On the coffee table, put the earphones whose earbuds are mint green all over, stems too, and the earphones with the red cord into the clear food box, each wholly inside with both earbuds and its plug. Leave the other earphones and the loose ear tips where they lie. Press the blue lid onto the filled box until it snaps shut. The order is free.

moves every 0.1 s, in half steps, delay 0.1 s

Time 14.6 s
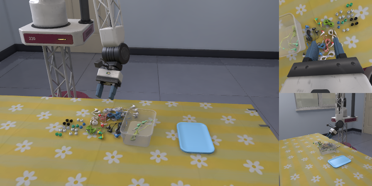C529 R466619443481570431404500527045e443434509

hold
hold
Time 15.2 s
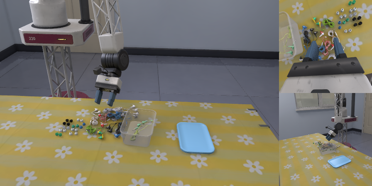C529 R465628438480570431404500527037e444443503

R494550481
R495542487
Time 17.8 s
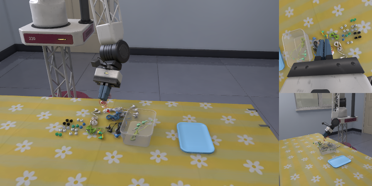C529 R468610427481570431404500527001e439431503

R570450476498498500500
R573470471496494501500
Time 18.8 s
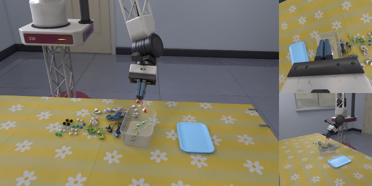C529 R503602414487566426401500517001e453431502

R507502496
hold
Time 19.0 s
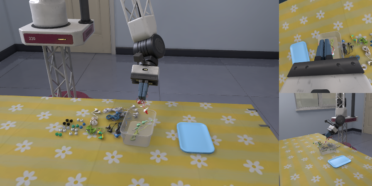C529 R504602414488565425401500516001e454432502

hold
hold
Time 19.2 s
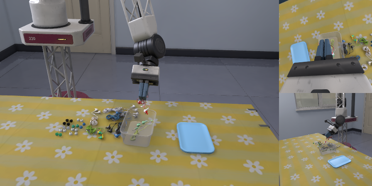C529 R504602413488565425401500516001e454432502

hold
hold
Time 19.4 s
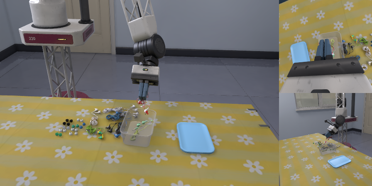C529 R504602413488565425401500516001e454432502

hold
hold
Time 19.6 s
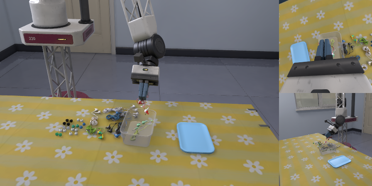C529 R504602413488565425401500516001e454432502

hold
hold
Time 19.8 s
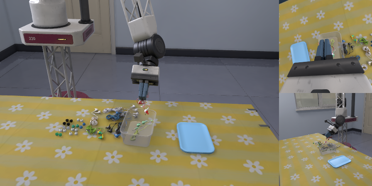C529 R504602413488565425401500516001e454432502

hold
hold
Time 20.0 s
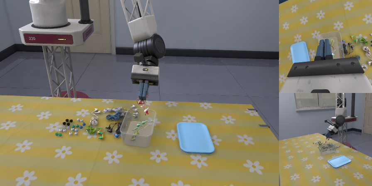C529 R504602413488565425401500516001e454432502

hold
hold
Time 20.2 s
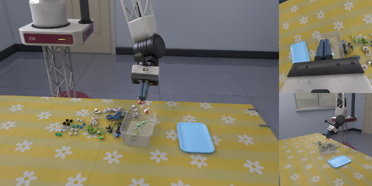C529 R504602413488565425401500516001e454432502

R500534500506500499500
R500568500512500497500
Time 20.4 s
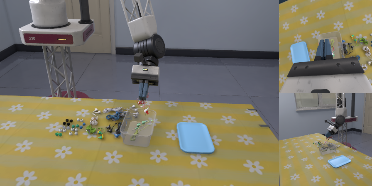C529 R505602413488566426401500516001e454432502

R498582500512500497500
R500576498512500497500
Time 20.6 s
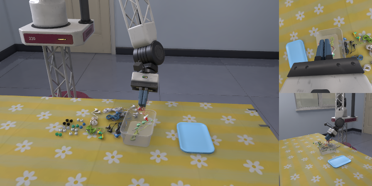C529 R504613413488570430401500516001e457439497

R500572498514500497500
R500566498516498496500
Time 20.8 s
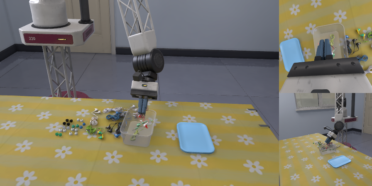C529 R504620413489573432401500517001e458442496

R500562498518498496500
R500554500518500496523
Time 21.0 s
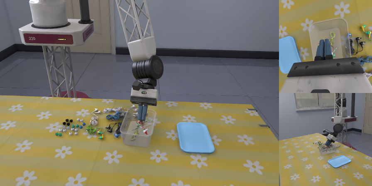C529 R504626413490577437401500516001e460446493

R500532500
R500510500504500499500
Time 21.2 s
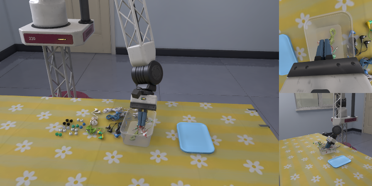C529 R504632413491580441401500516001e461450489

hold
hold
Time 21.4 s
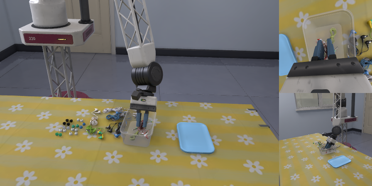C529 R504632413491581442401500516020e462450489

hold
hold
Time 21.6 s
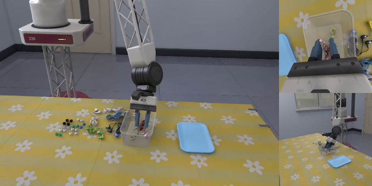C529 R504632413491581442401500516024e461450489

hold
R500486502
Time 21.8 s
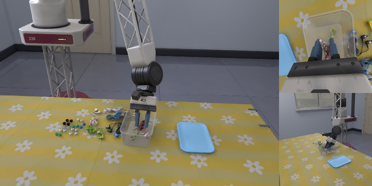C529 R504632413491581442401500516024e461450489

R501470504
R504446507
